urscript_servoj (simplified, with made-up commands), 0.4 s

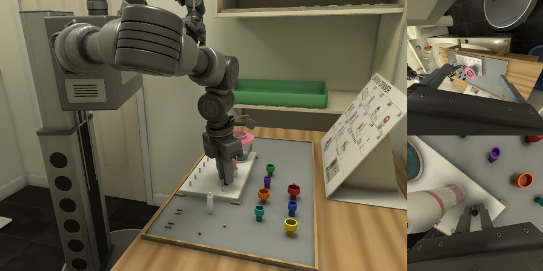R joints 101 53 -117 122 -65 -8 -58, 451 -329 49, 11 8 -99, 56 -83 0, 20. L joints 160 -17 146 140 71 34 157, 340 136 331, -6 -59 -80, 51 67 -53, 110. Torso joints 690. Base. Camera 420 -1072 440, -3 94 -35, 100 3 -2
right: servoj([1.7599, 0.9290, -2.0367, 2.1279, -1.1282, -0.1401, -1.0160])
right: rq_move(209)
left: servoj([2.7986, -0.2974, 2.5521, 2.4436, 1.2442, 0.5999, 2.7363])
left: rq_move(0)
set_torso([0.690])
set_base([0.000, 0.000, 0.0000])

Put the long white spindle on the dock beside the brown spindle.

right: servoj([1.8912, 0.9715, -2.0377, 2.1797, -1.1900, -0.0418, -0.9942])
right: rq_move(178)
left: servoj([2.8006, -0.2987, 2.5524, 2.4450, 1.2444, 0.6000, 2.7368])
set_base([0.000, 0.000, -0.0002])
